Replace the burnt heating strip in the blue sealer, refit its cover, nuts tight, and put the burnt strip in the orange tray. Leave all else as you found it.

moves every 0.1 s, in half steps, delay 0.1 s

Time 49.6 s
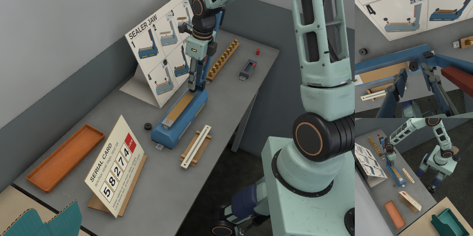C546 R530677463499600500549500587038e567550407

R498502499
R498504499
R497514501
R497524501
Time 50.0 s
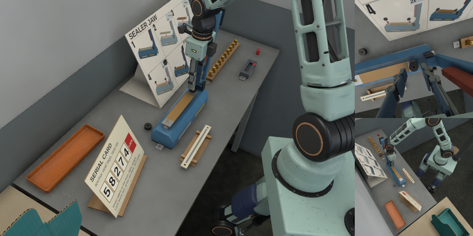C546 R530678463500600500549500587038e567550408

R497528501
R498524499
R500516500
hold
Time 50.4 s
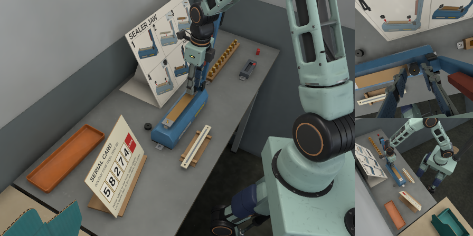C546 R529684463500600500549500587038e565552410

hold
R500498500500500500480
hold
hold
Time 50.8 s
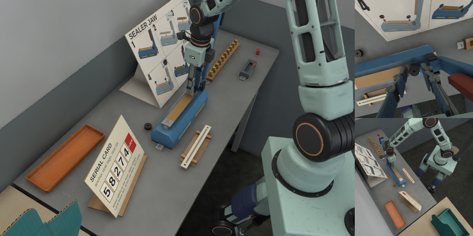C546 R529684463500600500549500587034e565553411

hold
hold
hold
hold
R498500499500500500490
